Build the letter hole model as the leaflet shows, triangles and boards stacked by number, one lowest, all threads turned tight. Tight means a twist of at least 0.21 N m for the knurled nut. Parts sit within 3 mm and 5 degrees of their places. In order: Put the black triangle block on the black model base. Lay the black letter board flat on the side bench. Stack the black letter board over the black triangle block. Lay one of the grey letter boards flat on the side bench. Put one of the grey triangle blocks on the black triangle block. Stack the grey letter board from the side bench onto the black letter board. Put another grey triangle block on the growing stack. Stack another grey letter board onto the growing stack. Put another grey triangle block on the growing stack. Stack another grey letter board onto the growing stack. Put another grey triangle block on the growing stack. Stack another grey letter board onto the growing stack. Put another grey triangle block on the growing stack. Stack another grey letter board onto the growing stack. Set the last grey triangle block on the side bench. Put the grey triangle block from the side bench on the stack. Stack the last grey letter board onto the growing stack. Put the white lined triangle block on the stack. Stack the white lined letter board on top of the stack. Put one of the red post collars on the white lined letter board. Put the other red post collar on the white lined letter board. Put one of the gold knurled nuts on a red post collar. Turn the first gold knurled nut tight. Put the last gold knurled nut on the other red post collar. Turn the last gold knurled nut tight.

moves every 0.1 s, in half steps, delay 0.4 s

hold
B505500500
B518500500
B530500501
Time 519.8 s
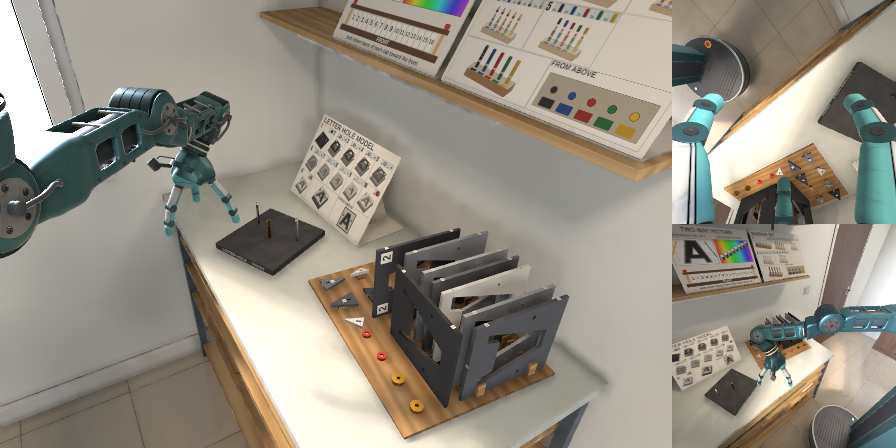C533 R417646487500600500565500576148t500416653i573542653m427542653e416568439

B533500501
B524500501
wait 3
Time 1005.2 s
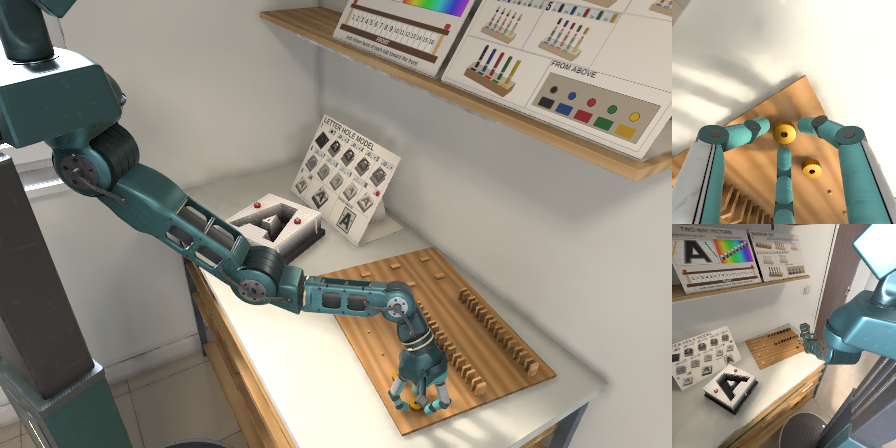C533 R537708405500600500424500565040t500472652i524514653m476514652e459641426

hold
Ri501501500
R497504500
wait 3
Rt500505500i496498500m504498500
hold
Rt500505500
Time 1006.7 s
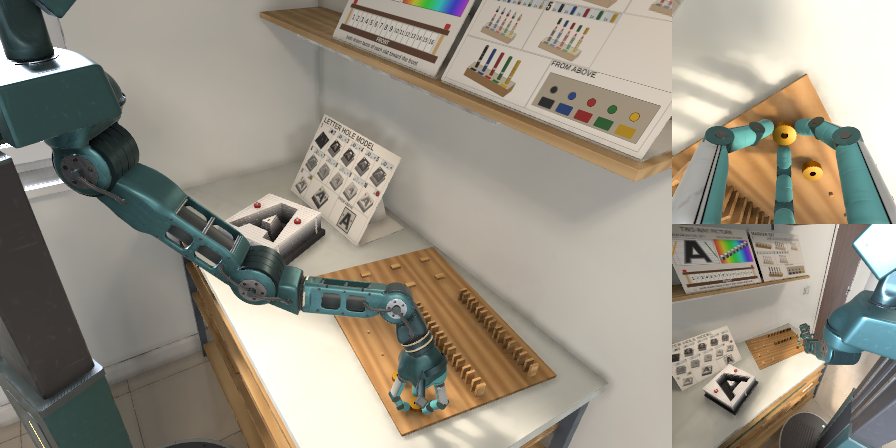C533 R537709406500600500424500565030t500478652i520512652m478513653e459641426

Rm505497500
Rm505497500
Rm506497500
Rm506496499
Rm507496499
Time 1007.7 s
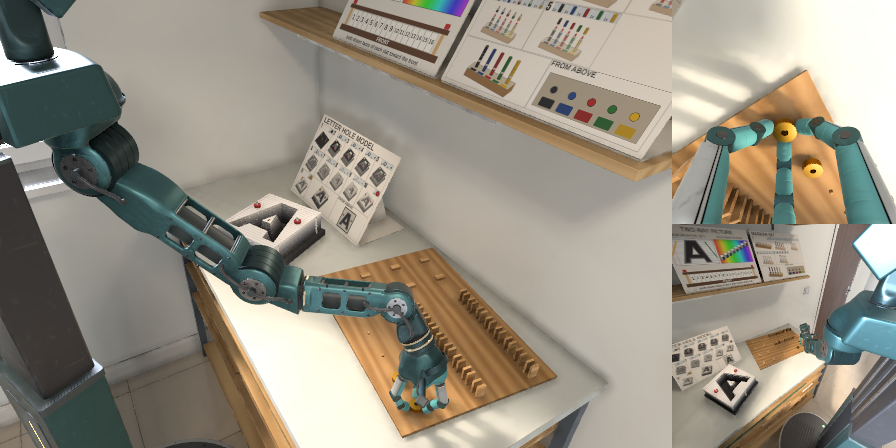C533 R537708406500600501424500565025t500477653i521512653m487508654e459641426

hold
hold
R499492499i479487489
R499480499i480487489m518490488
R499458499t500511495i485491493m512493493
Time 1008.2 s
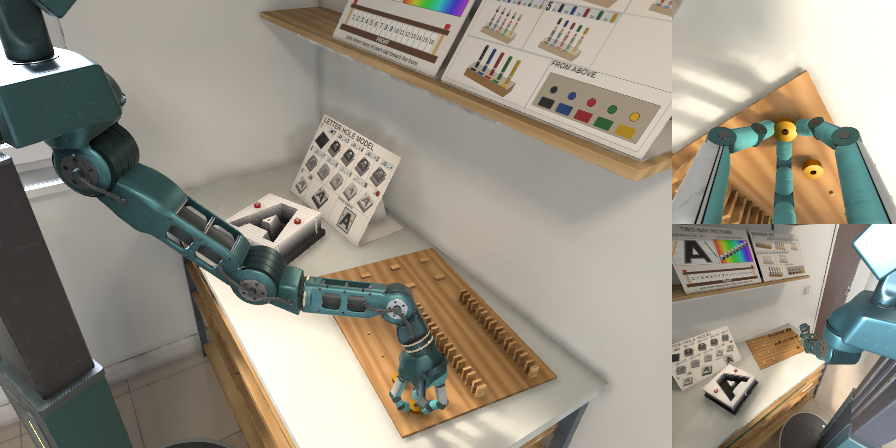C533 R537709406500600500424500565020t500480652i520512652m490506652e459641426

R500442500i485490493
R500458500i485490493
R500484500t500513494i483489491m514492491
R500498500t500514494i481488490m516491490
Rt500516492i479486488m518490488
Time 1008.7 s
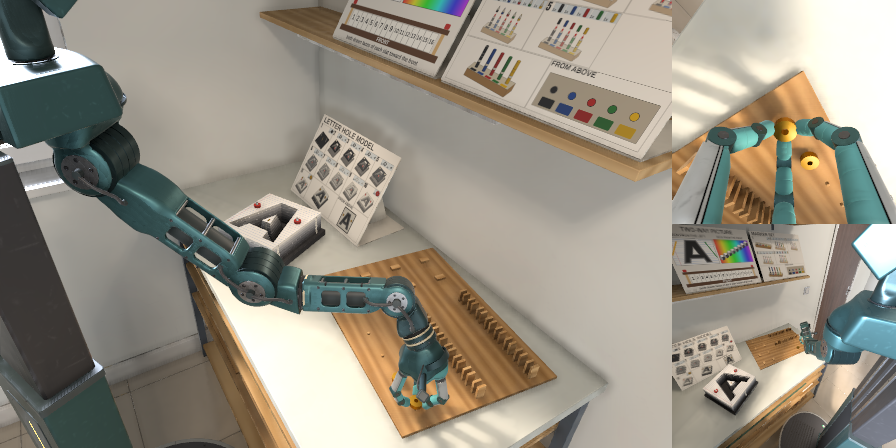C533 R537703405500600500424500565020t500479652i520512652m490506652e458642426

Ri479486488
Ri479486488
Ri479486488m518491489
R500498500i479486488m518491489
Ri479486488m518491489
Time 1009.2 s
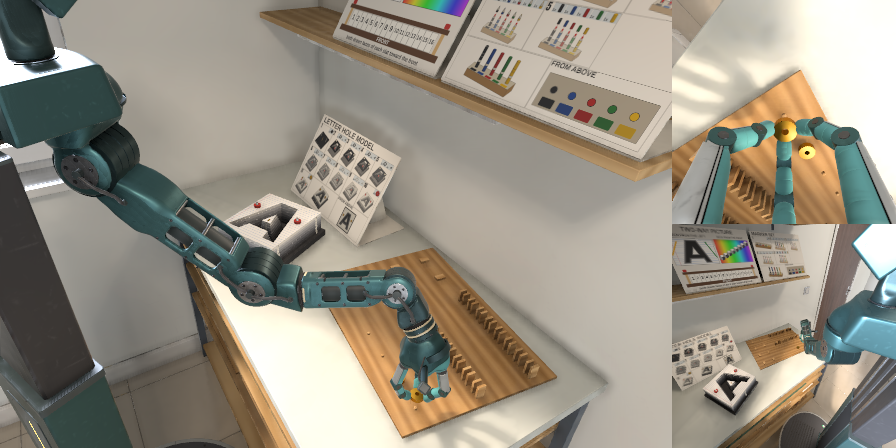C533 R537699405500600500424500565020t500480652i520512652m490506652e458642426

Ri479486488m518491489
Ri479486488m518491489
Ri479486488m518491489
R501498516504506499500i479485488m518491489
R502498540514518498500i479485488m518491489
R502496572527534499500t501515493i479485487m518491489
R504496603538550500500t501515493i480485488m518491490
R501500623542562501500t501511496i485488492m511495494
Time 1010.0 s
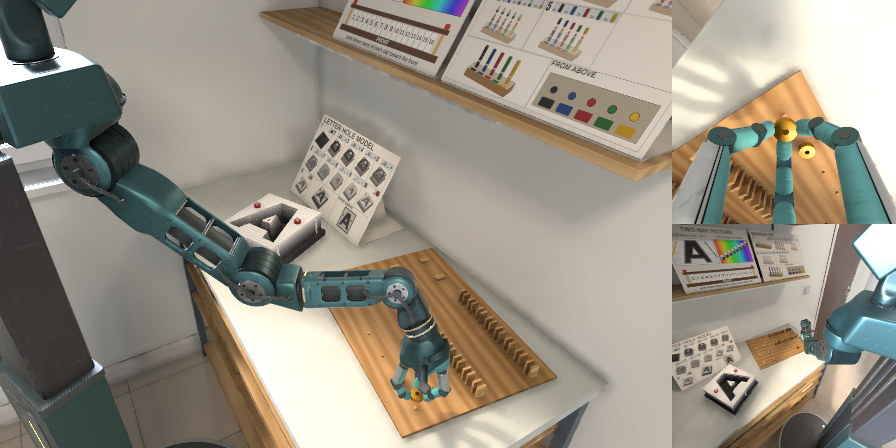C533 R537699406500600500424500565020t500480652i520512652m490506652e458642426

R495504629541566505500t501511495i486488492m512495494
R489506628539566510500t501512495i484488491m513494493
R486506628538566514500t501514494i483486490m515493491
R482506627535564517500t501515492i481485488m517492489
R482502627531564521500t501516492i480485487m518491488
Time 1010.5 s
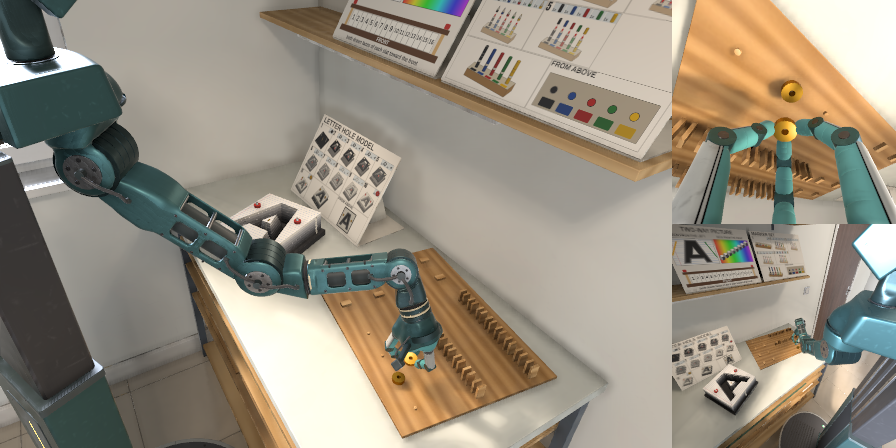C533 R537699431506596529457477587020t500479652i520512652m490506652e459641431

R476498627529564525500t501516492i480485487m518492489
R471494626525564529500i481485488m517492489
R465494626520562530500t501516492i481485488m517492489
R461492625515560533500t501516493i481485488m517492490
R454488620510560534500t501516493i481485488m517492490
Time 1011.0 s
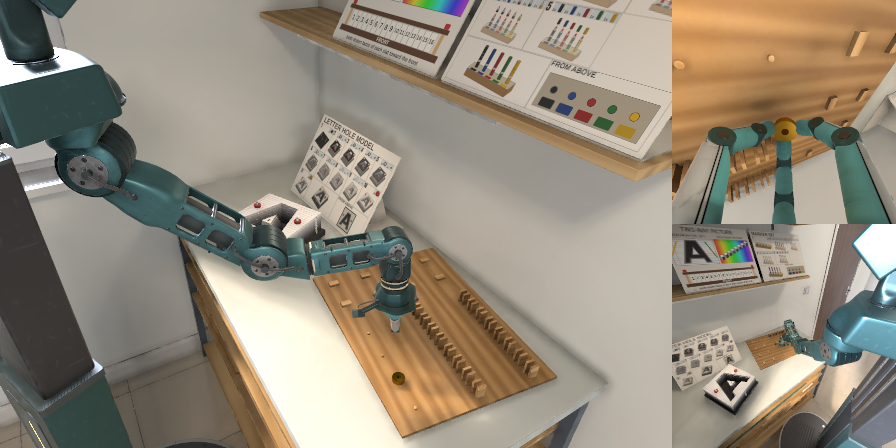C533 R532700466517585550517447583020t500480652i520511652m490506652e460640442

R450486616505558534500t501516492i481485488m517492490
R446486612500556533500t501516492i481485488m517492490
R443484609496554531500t501516492i481484488m517492490
R436480604492552529500t501516492i481484488m517492490
R429474600489552529500t501516492i481484488m517492490
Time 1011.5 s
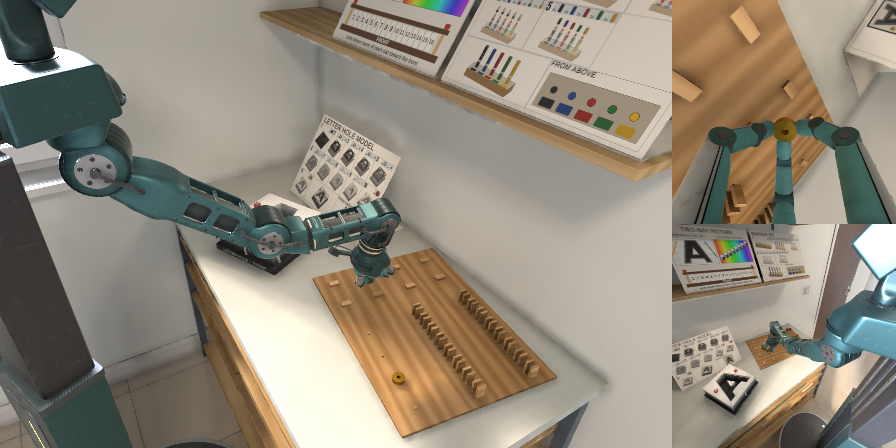C533 R521697500522584550572452549020t500480652i520511652m490506652e459637456

R424468594485550528500t501516492i481484488m517493490
R415464588482548528500t501516492i481484488m517493490
R410458582479546525500t501516492i481484488m516493490
R404452574478542523500t501516493i481484488m516493491
R409452561478536521500t501516493i481484488m516493491
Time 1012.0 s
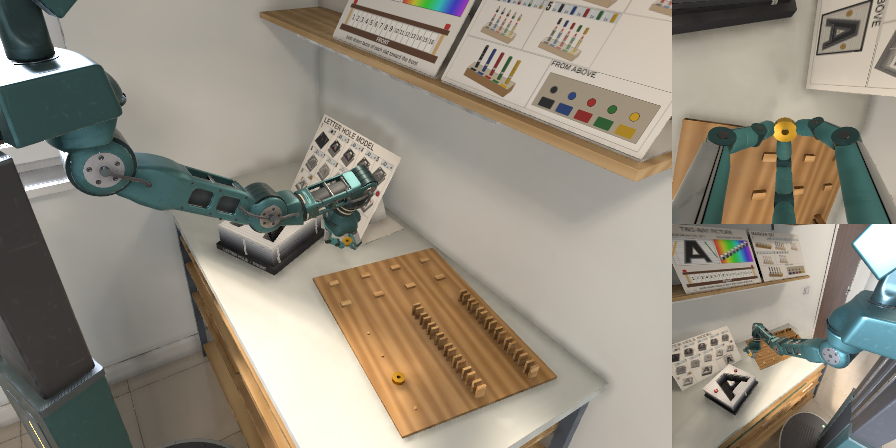C533 R503692527518593532597478509020t500480652i520511652m490506652e455632472

R418460547481528518500t501516493i481484488m516493491
R433468533485522514500t501516492i481484488m516493491
R447478522488516511500t501516492i481484488m516493491
R467488512493510507500t501516492i481484488m516493491
R487496504t501516492i481484488m516493491
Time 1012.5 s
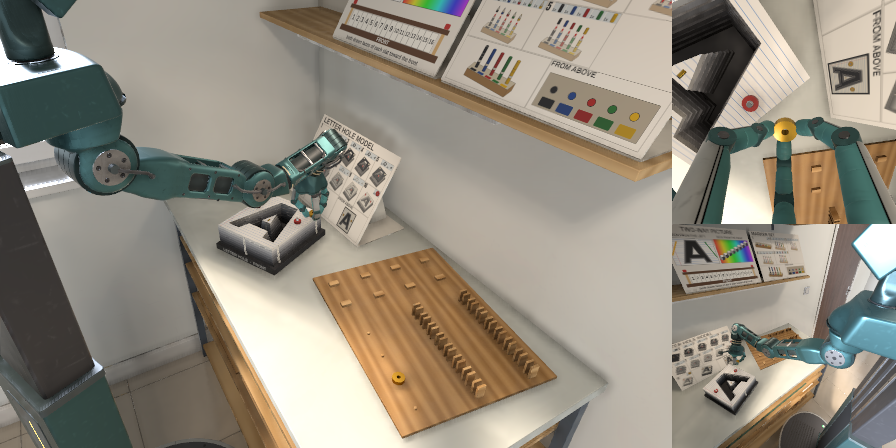C533 R476680547505600506596497472020t500480652i520511652m490506652e446625490

Rt501516492i481484488m516493491
Rt501516492i481484488m516493491
Rt501516492i481484488m516493491
Rt501516492i481484488m516493491
R500502500t501516492i481484488m516494491
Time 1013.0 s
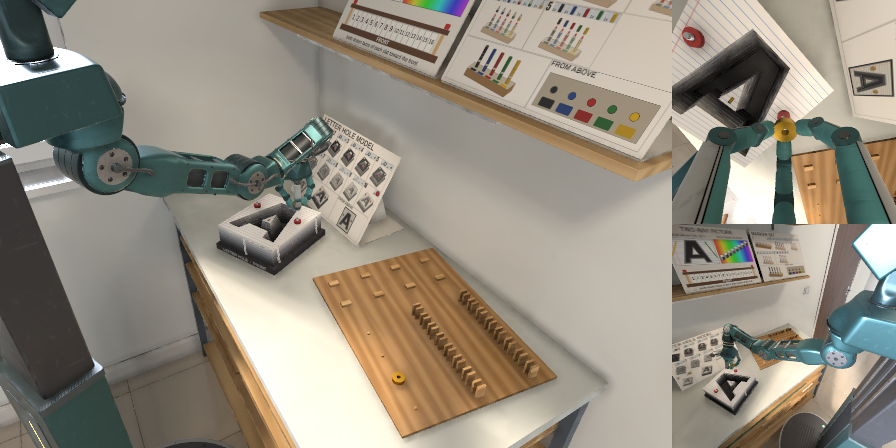C533 R468677550500600500593500465020t500480652i520511652m490506652e443625493

R499518493t501516492i481484487m516494491
R500534486t501516492i481484487m516494491
R500536489t501516492i481484487m515494491
R502528496t501516492i481484488m515494491
R500520500t501516492i481484488m515494491
R500514500t501516492i481484488m515494492
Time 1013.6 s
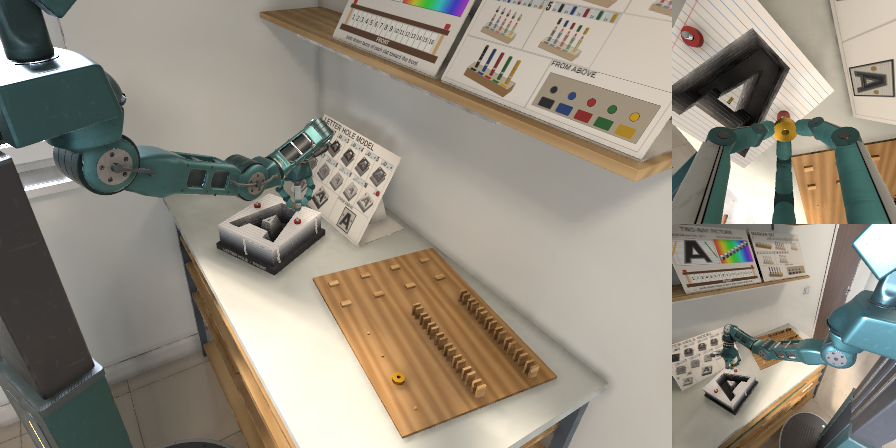C533 R468680549500600500594500465020t500480652i520511652m490506652e442627492

R500510500t501516492i481483488m515494492
R500510500t501516492i481483488m515494492
Rt501516492i481483488m515494492
Rt501516492i481483488m515494492
Rt501516492i481483488m515494492
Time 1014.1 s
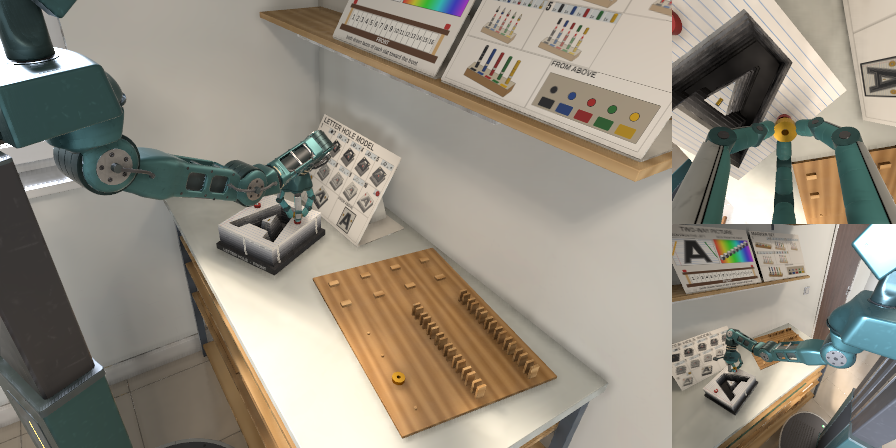C533 R468685548500600500594500465020t500480652i520511652m490506652e442628492

Rt501516492i481483488m515494492
R501504501500502500500t501516492i481483488m515494492
R500504500500514500500t501516492i481483488m515494492
R499504501500528500500t501516492i481483488m515494492
R499504501500534500500t501516492i481483488m515495492
R499504501500536500500t501516492i481483488m515495492
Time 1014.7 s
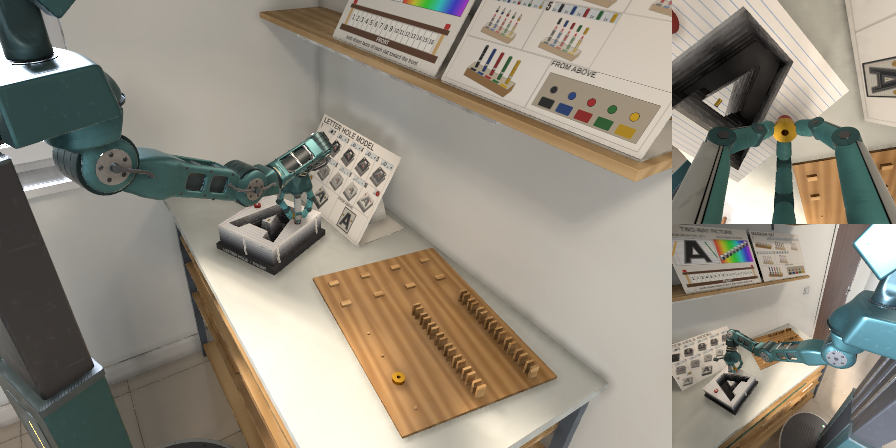C533 R468686548500600500593500464020t500480652i520511652m490506652e442628492

R499504501500534500500t501516492i481483488m515495492
R500504503500532500500t501516492i481483488m515495492
R500504503500532500500t501516492i481483488m515495492
R500504503500534500500t501516492i481483488m515495492
R500504503500534500500t501516492i481483488m515495492
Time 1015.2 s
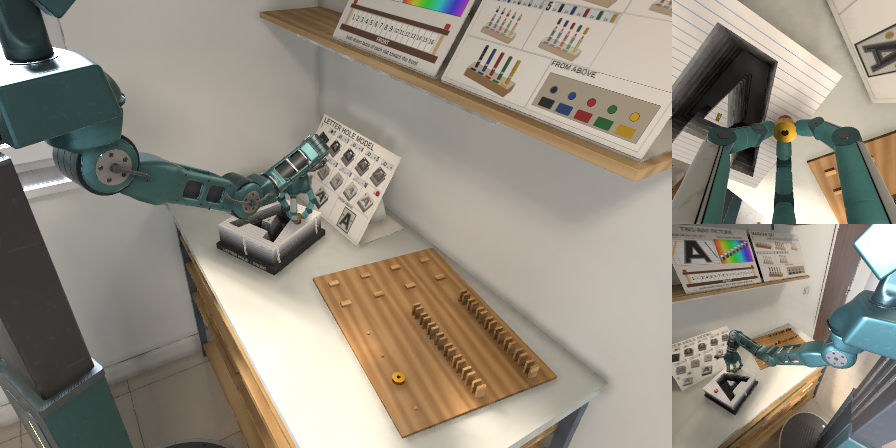C533 R468686548500600500581500442020t500480652i520511652m490506652e440634488

R500504503500532500500t501516493i481483488m514495493
R500504503500532500500t501516493i481483488m514495493
R500504503500532500500t501516493i481483488m514495493
R500504503500532500500t501516492i481483488m514495493
R500504503500532500500t501516492i481483488m514495493
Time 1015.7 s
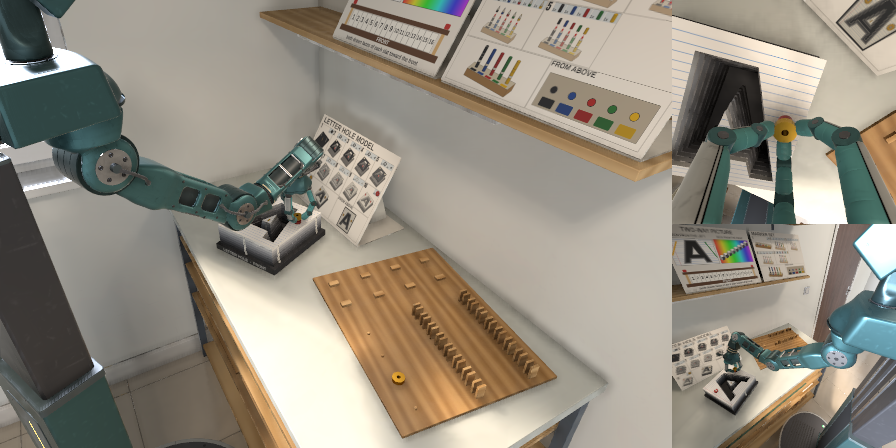C533 R467686549500600500559500419020t500480652i520511652m490506652e436641485

R500504503500532500500t501516492i482483488m514495493
R501504501500532500500t501516492i482483488m514495493
R501504501500532500500t501516492i481483488m514495493
R501504501500532500500t501516492i482483488m514495493
R501504501500532500500t501516492i482483488m514495493
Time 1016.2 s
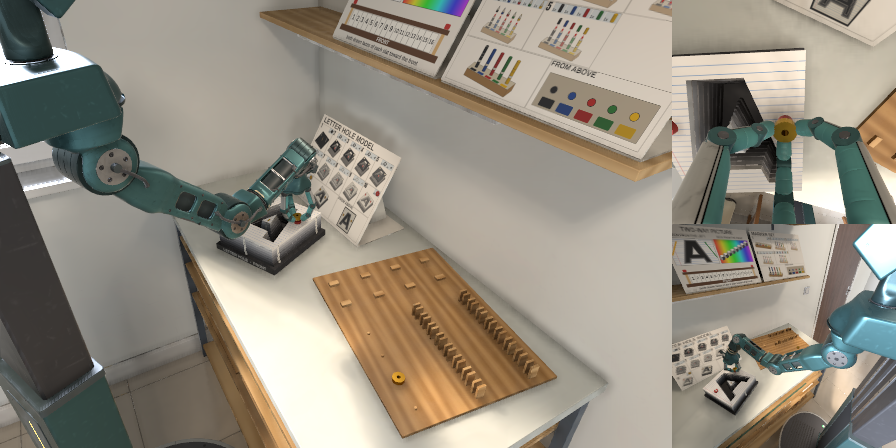C533 R467686549500600500535500407020t500480652i520511652m490506652e433644483

R501504501500532500500t501516492i482483488m514495493
R501504501500532500500t501516492i482483488m514495493
R501504501500532500500t501516492i482483488m514495493
R503504503500534500500t501516492i482483488m514495493
R503504503499536499500t501516492i482483488m514496493
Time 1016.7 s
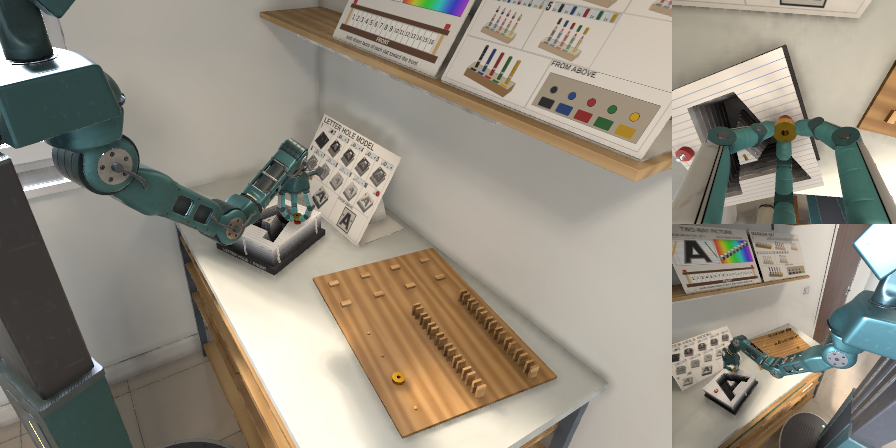C533 R466686549500600501504501400020t500480652i520511651m490506652e430648481

R501504501499536499500t501516492i482483488m514496492
R501504501500534500500t501516492i482483488m515496492
R501504501500522500500t501516492i482483488m514496493
Rt501516492i482483488m514496493
Rt501516492i482482488m514496493
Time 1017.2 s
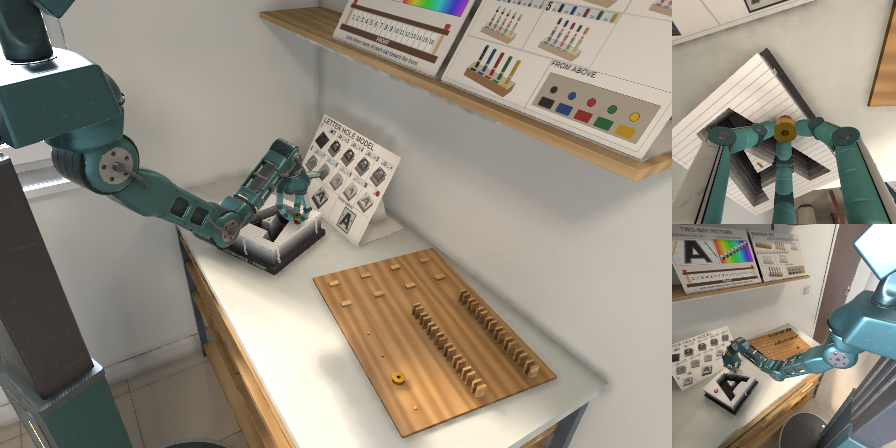C533 R466686550500600500474500403020t500480652i520511651m490506652e426650481

Rt501516492i482482488m514496493
R503502500t501516492i482482488m514496493
R503498500t501516492i482482488m514496493
R503494500t501516492i482482488m514496493
R503494500t501516492i482482488m514496493
Rt501516492i482482488m514496493
Rt501516492i482482488m515496493
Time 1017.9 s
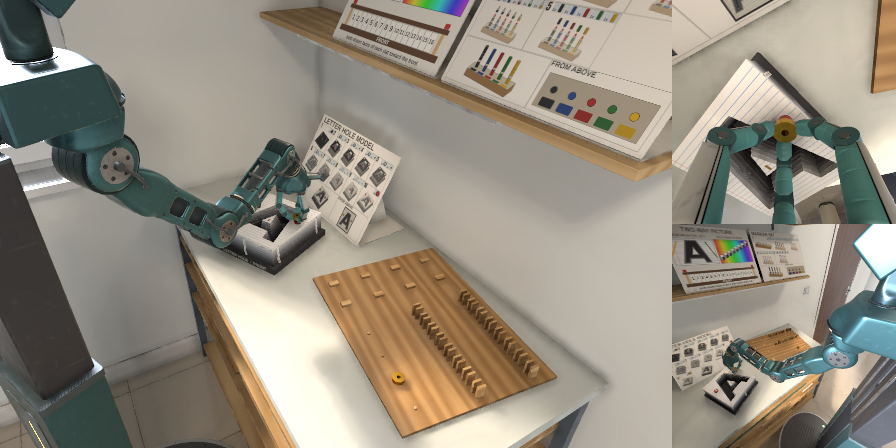C533 R466686550500600500465500406020t500480652i520511651m490506652e426650481

Rt501516492i482482488m515496493
Rt501512495i485488492m511497495
Rt500504499i495495498m504499499
Rt500499500i501500500m499500500
Rt500499500
Rt500499499i501501499m499501499
Rt500498499i502501499m499501499
Rt500494500i505503500m494503499
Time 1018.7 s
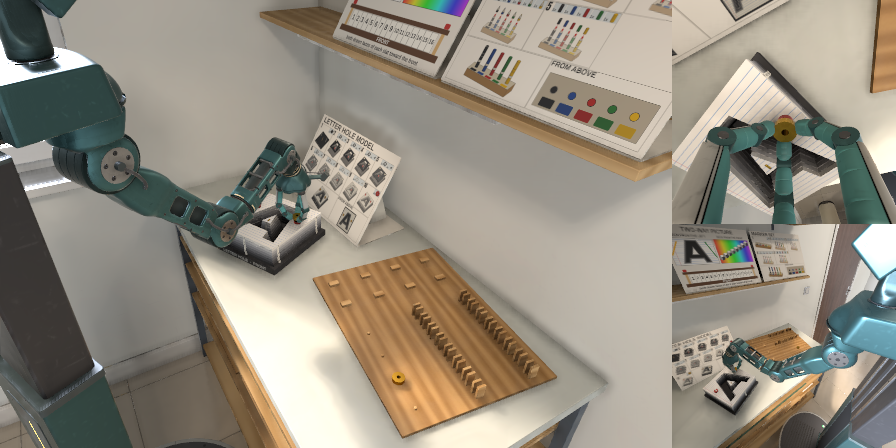C533 R466686550500600500465500406022t500479652i520512652m489507653e426650482

Rt500493501i505503501m488507499
Rt500496501i503502501
Rt500499500i500500501m493504500
Ri498499500
R506506500
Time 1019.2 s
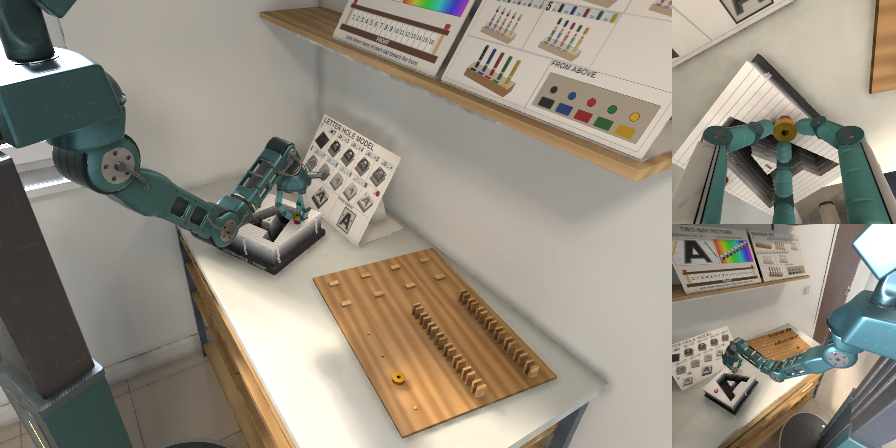C533 R467685550500600500465500406029t500475652i523513651m485508653e426650482

R510510499500494500500
R508506500500468500500
R503502500500438500500
R501500499500414500500
R501500499500400500500
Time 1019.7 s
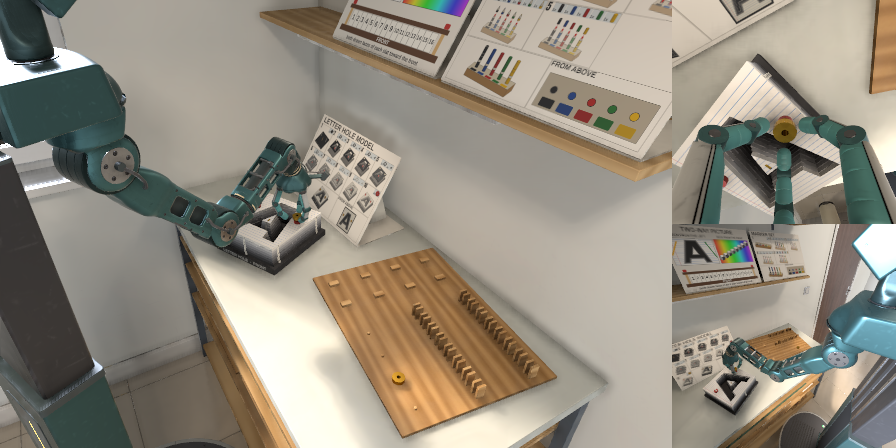C533 R467686550500600500465500406040t500472652i525514652m475514652e426649481

R503500500500396500500
R501500501500396500500
R501500501500396500500
R501498501501400501500
R499498501501416501500
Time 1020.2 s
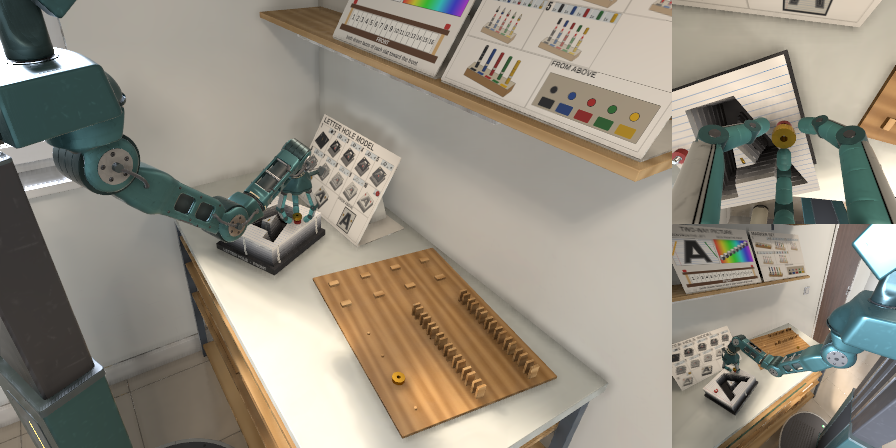C533 R468687550500600500533500406040t500472652i524514652m475514652e435643484

R500498500500434500500
R500500500500450500500
R500500500500472500500
hold
hold
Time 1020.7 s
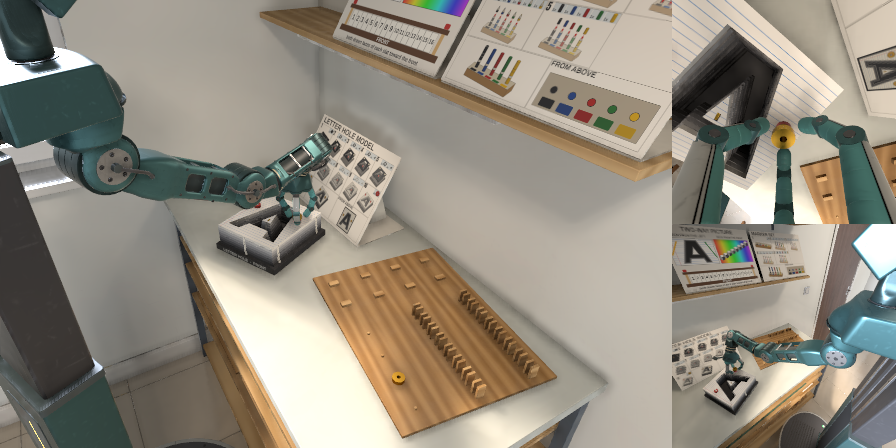C533 R468687550500600500593500464040t500472652i524514652m475514652e443624494

hold
Rt500503500i497498500m503498500
Rt500504500i496498500
Rt500504500i496498500m504498500
Rt500504500i496498500m504498500
Rt500504500i496498500m504498500
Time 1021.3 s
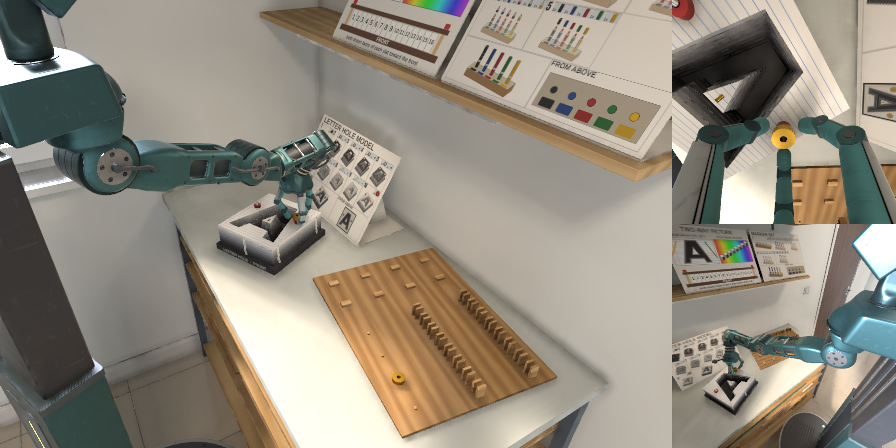C533 R468687550500600500598500481040t500472652i524514652m475514652e445617496

Rt500504500i496498500m504498500
Rt500504500i496498500m504498500
Rt500499500i498499500m504498500
Rt500509496i488493494m511494494
Rt500522489i473485482m526485483
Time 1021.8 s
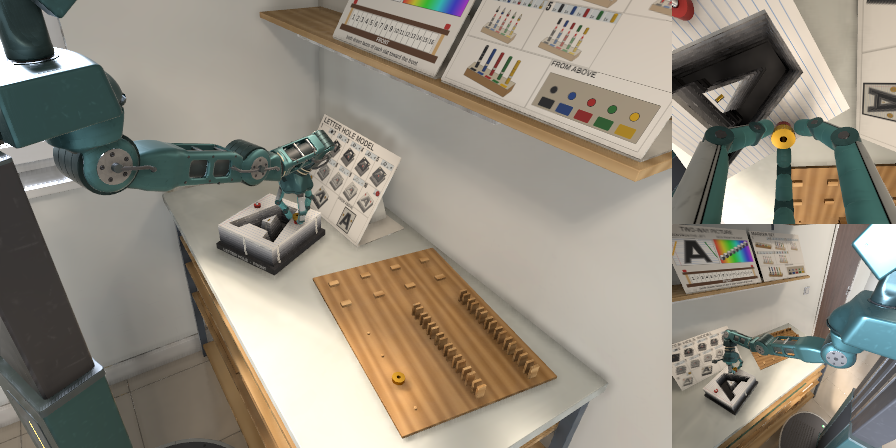C533 R468687550500600500598500481028t500478652i519511652m480511652e445617496

Rt500532480i462478468m537479469
Rt500532479i462478467m537479468
R500498500500506500500
R500498500500528500500
R500498500500546500500t500530481
